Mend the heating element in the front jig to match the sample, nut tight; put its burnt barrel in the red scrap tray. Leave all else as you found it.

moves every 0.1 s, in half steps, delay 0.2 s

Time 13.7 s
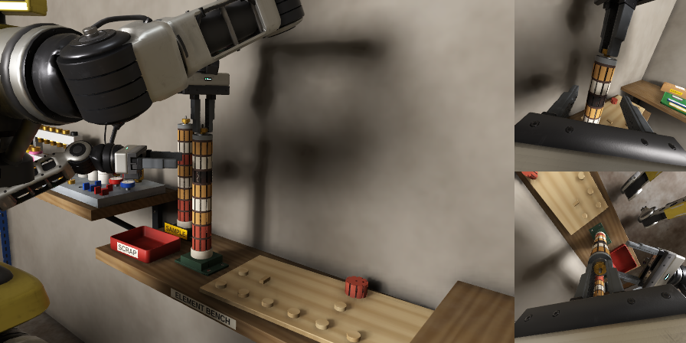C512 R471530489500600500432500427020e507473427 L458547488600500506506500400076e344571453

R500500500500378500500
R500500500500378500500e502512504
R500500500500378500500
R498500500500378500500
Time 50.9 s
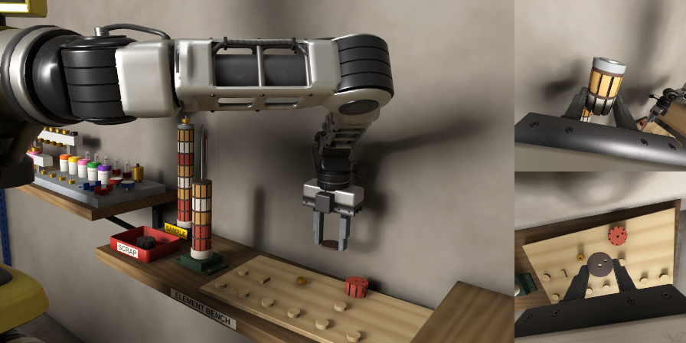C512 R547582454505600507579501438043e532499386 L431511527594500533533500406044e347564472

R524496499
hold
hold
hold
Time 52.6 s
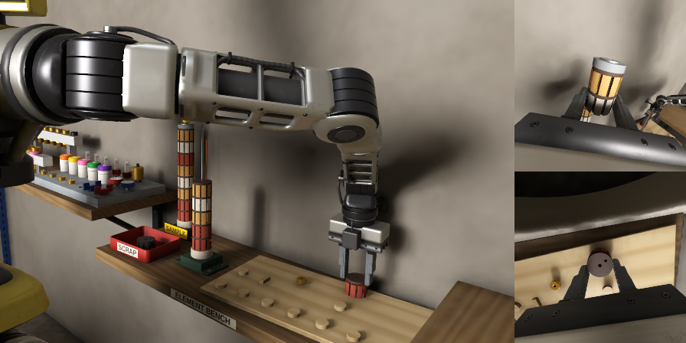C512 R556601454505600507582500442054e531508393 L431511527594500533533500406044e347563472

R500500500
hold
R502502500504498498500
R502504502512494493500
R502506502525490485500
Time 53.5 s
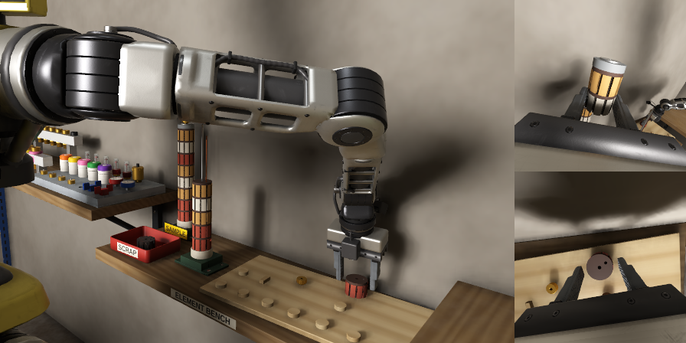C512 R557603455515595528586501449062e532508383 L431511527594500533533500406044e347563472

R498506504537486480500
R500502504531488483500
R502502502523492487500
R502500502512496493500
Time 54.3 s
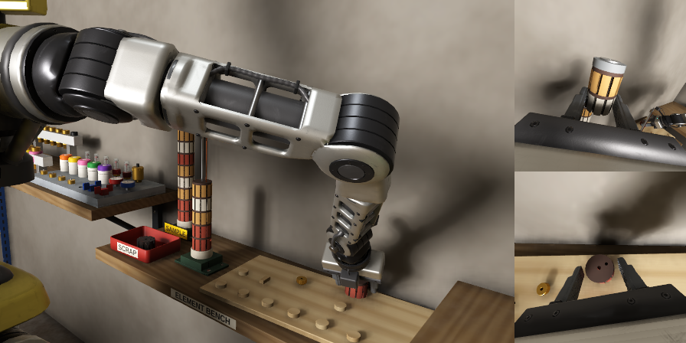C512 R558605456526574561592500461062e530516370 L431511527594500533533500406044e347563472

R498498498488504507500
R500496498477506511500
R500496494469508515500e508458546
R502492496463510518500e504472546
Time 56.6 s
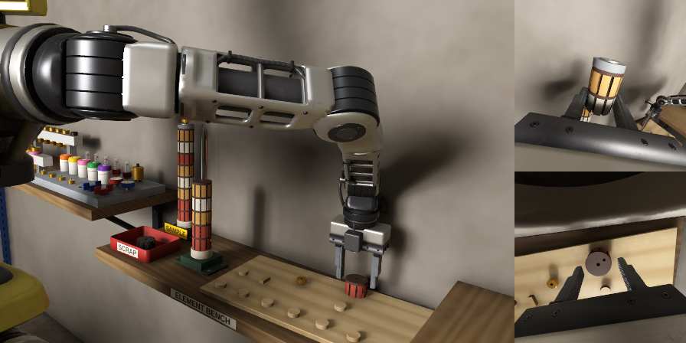C512 R557601454505600507584500446062e531508393 L431511527594500533533500406044e347563472

R500500502500500500460
R500500502500500500460
R500500500500500500460
R500500500500500500490
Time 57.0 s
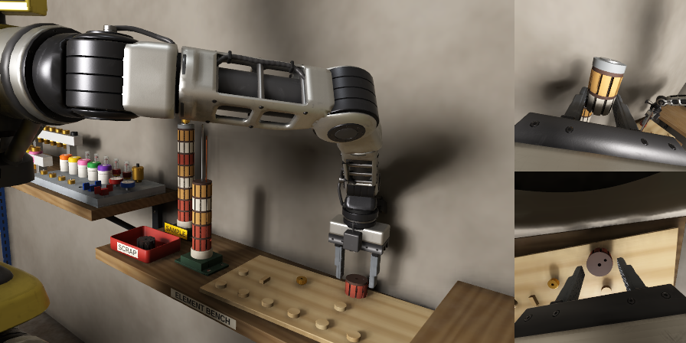C512 R556601454505600507584500446043e531508394 L431511527594500533533500406044e347563472

R500500500500500500490
R500498500500502500490
R500498500500506500500
R500498498500512500500
R500498498500518500500
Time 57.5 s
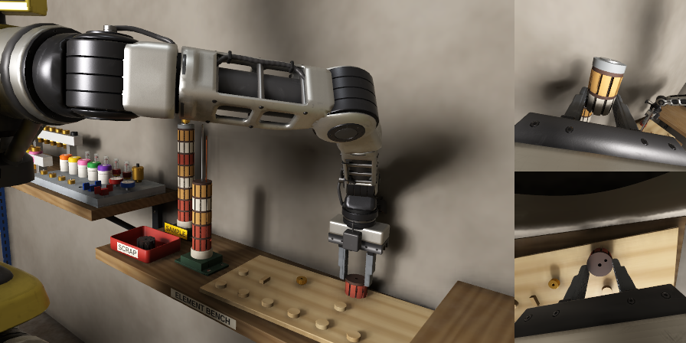C512 R556601454505600507583500444043e531508394 L431511527594500533533500406044e347563472

R500500500500516500500
R500504500500508500519
hold
hold
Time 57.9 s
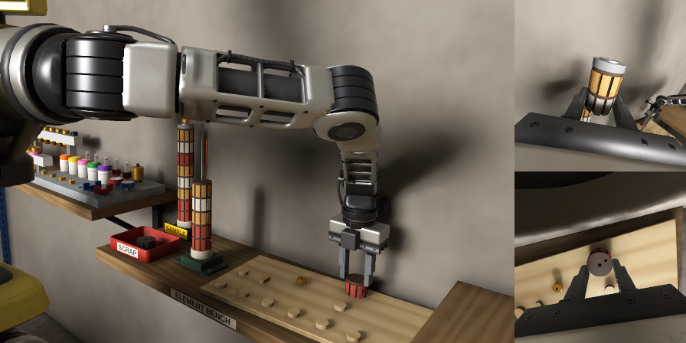C512 R556601454506600507577500436048e531508394 L431511527594500533533500406044e347563472

hold
hold
R500502500506498496500
R502504502512494493500
R504508502525488485500
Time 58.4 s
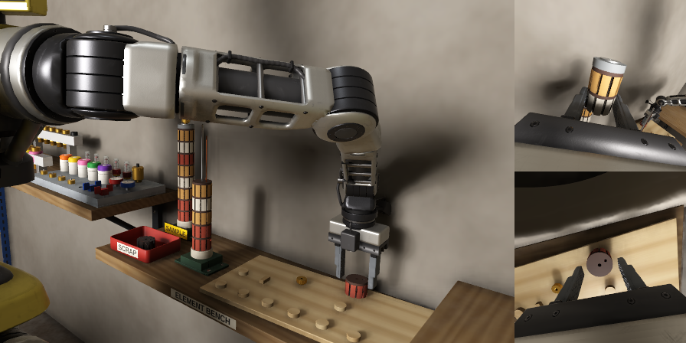C512 R556602454506599508578500437062e531508393 L431511528594500533533500406044e347563472

R506508504533484477500e507506440
R504508504539480476500
R504506506541480476500
R502506506539480476500
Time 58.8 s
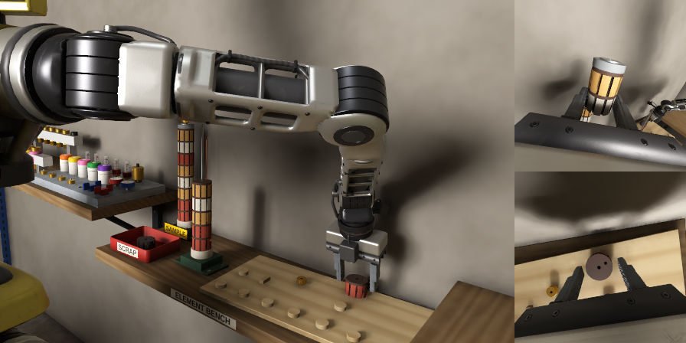C512 R557603455518593531584502446062e532508382 L431511527594500533533500406044e347563472

R500506506537482478500
R498504504531484481500
R500502502521488487500
R502500502510494492500
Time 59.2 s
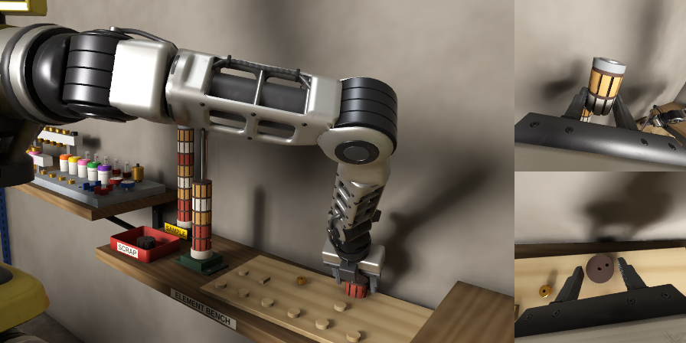C512 R557605456525578557591501458062e531514372 L431511527594500533533500406044e347563472

R504500500504498496500
hold
hold
hold
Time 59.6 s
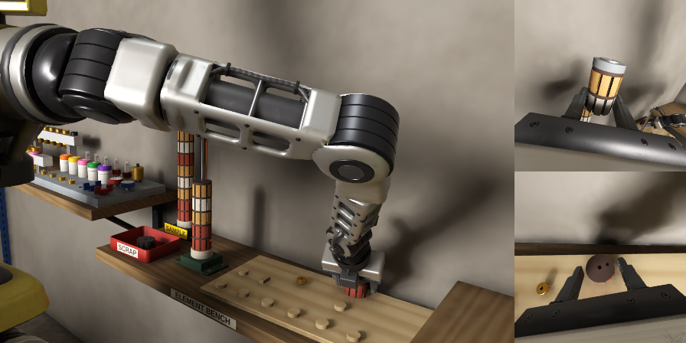C512 R558605456526574562592500461062e531516369 L431511527594500533533500406044e347563472

R502500500500500500460
R500500500500502500460
R500500500500502500460
R500500500500500500490
R500498500500498500490
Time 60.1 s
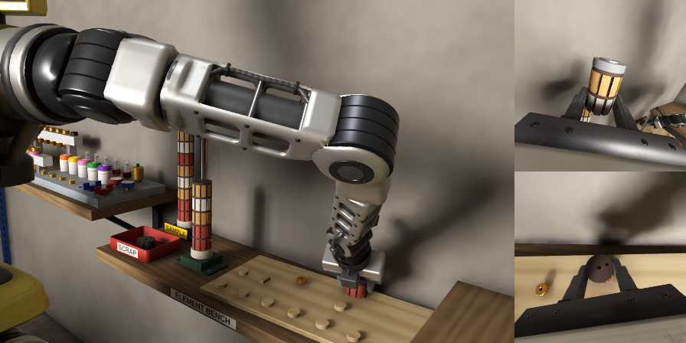C512 R558605456527574561592500460045e530516369 L431511527594500533533500406044e347563472

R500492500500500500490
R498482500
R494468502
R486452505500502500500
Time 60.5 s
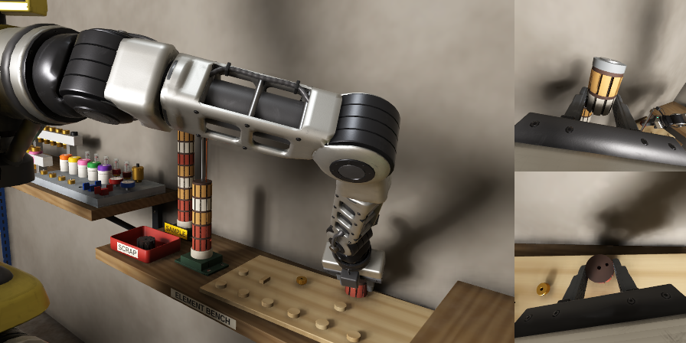C512 R558603456527574561592500460045e531515369 L431511527594500533533500406044e347563472

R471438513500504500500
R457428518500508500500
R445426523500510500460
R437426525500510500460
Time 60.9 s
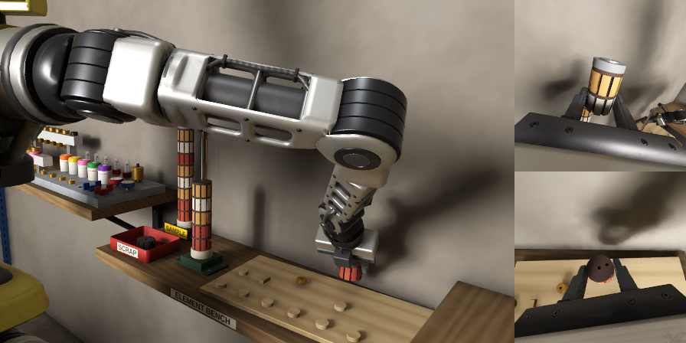C512 R552591458529574560590500457046e531511365 L431511527594500533533500406044e347563472

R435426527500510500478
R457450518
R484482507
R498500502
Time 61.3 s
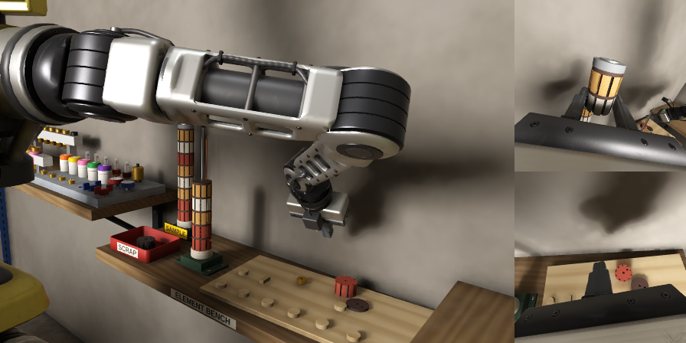C512 R540576463533574558587500451000e531508365 L431511527594500533533500406044e347563472

hold
R500500500500500500540
R502502496500506502540
R506508490498516508540
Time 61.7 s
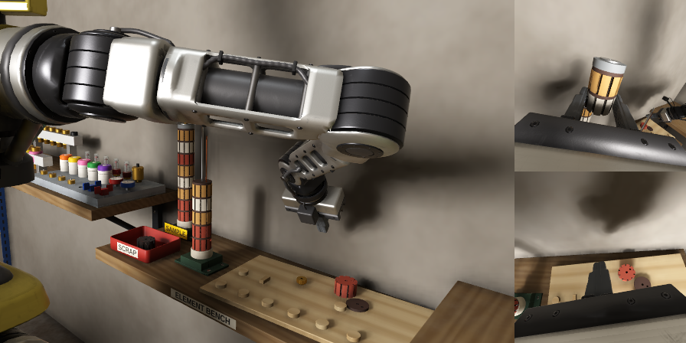C512 R540576463533575558587500451015e531508365 L431511527594500533533500406044e347563472

R515518483495534516518
R523528473495552524500
R528536465493566530500
R530538463493574532500
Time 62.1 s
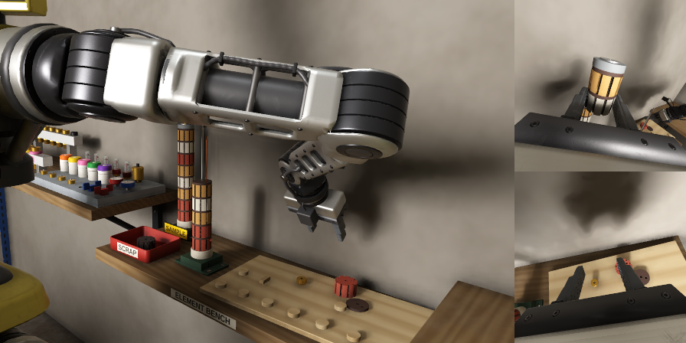C512 R542580460537580548573507432058e531509367 L431511527594500533533500406044e347563472

R530540461490576534500
R528540461490576534500
R526538461492576534500
R524536461492574534500
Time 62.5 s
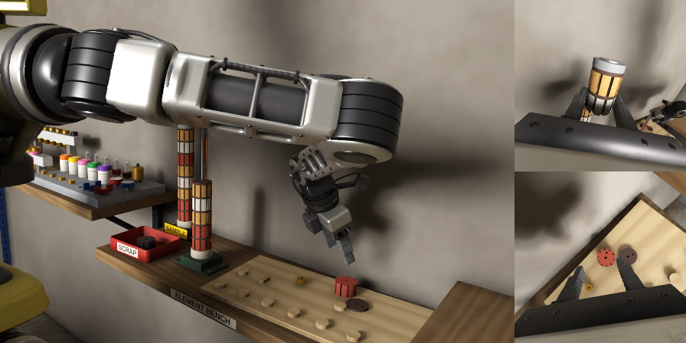C512 R549588452535591521523513404058e532512373 L431511527594500533533500406044e347563472

R522536463492574534500e501506528
R522534465493572532500
R517528473493558526500
R511522480495542520500
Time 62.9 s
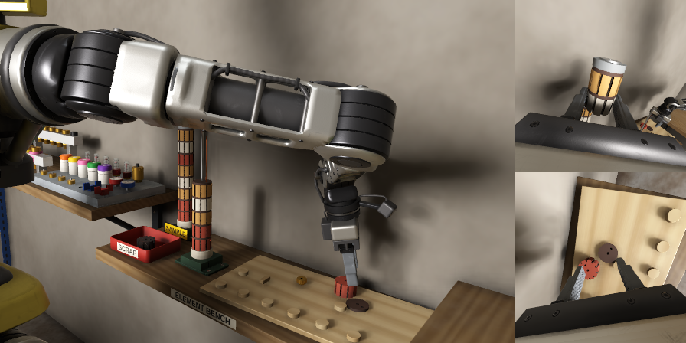C512 R554597443515599499461505408058e531514378 L431511528594500533533500406044e347564472

R506510490498524510500
hold
R500500498500500500500
hold
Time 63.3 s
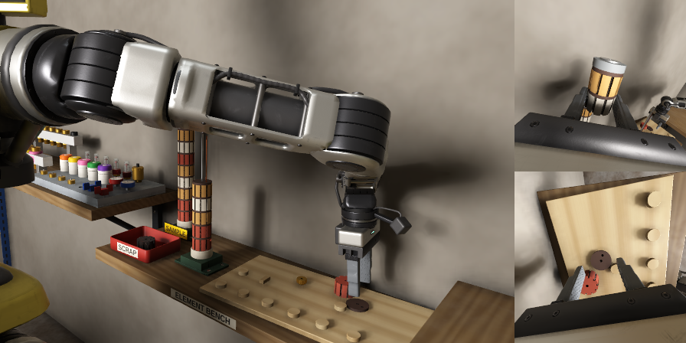C512 R555599441508600495447500415058e531516381 L431511527594500533533500406044e347563472

R500502500
R500508500500500500500
R500518500
R500530500
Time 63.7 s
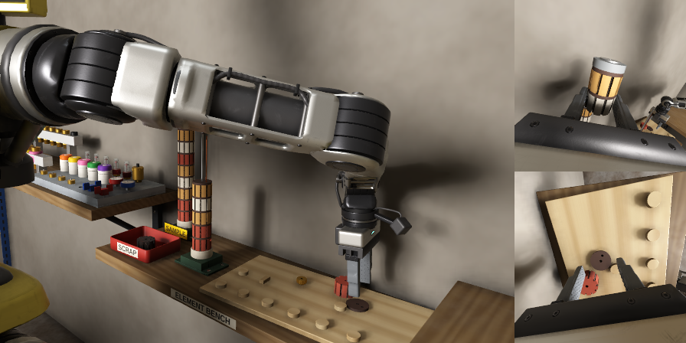C512 R555600441508600496447500415058e531516381 L431511527594500533533500406044e347563472

R500538500
R500534500
R500524500500500500460
R500512500500500500460
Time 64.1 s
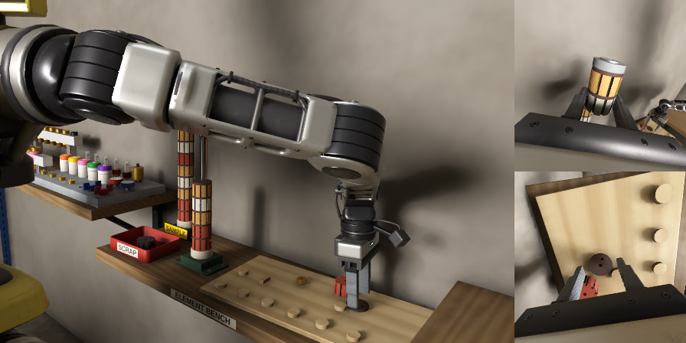C512 R555607441507600495448500415058e530519383 L431511527594500533533500406044e347563472

R500506500500500500460
R500510500500500500490
R500508500500500500493
hold
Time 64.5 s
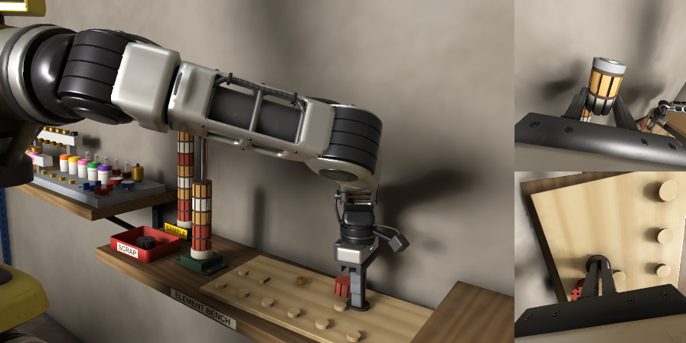C512 R556607442508600496447500415009e530520384 L431511527594500533533500406044e347563472

hold
hold
hold
hold
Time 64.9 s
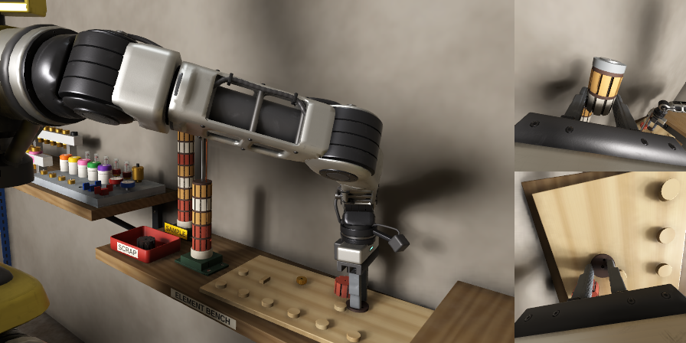C512 R556607442507600495447500415021e530520384 L431511527594500533533500406044e347563472

hold
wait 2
R500504498
R500496498
R500480498500498500500
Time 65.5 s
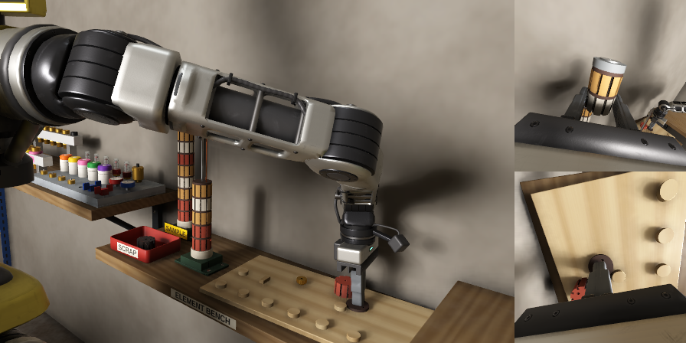C512 R555607442507600496447500415000e530519383 L431511527594500533533500406044e347563472

R502458500500496500500
R500454508500482500500
R497464520500462500500
R493478530500440500500
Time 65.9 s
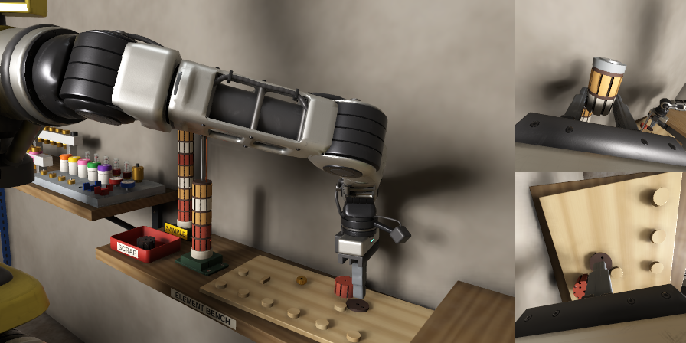C512 R555601442508600496453500412000e531517381 L431511527594500533533500406044e347563472

R490488538500422500500
R490496542500412500500
R490498542500412500500
R492498534500426500500
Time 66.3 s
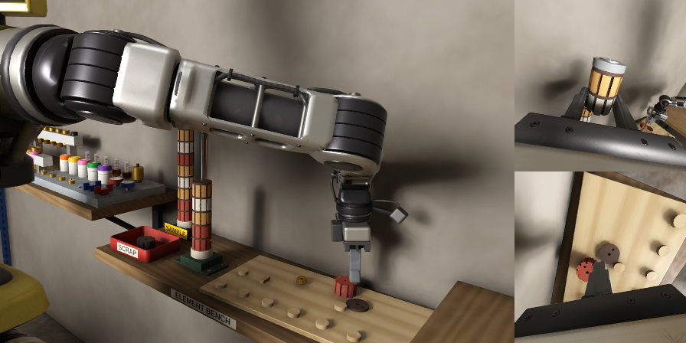C512 R553598449509600500504500400000e531516385 L431511527594500533533500406044e347563472

R495498526500446500500
R497498514500470500500
R498500506502488500500
hold
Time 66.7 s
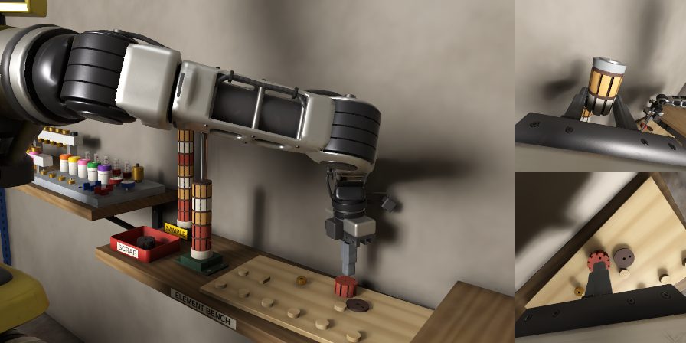C512 R552597455508600504544500410000e530517388 L431511527594500533533500406044e347563472

R500500498
R500500500500500500540
R502500494498512500540
R503500486500530500540
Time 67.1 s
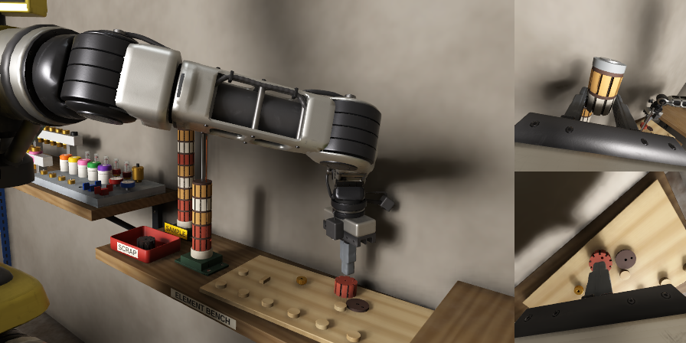C512 R552597455508600504544500410024e530517388 L431511527594500533533500406044e347563472

R505498474500554500519
R510498464500574500500e503490480
R512498459500588500500
R510498456500592500500
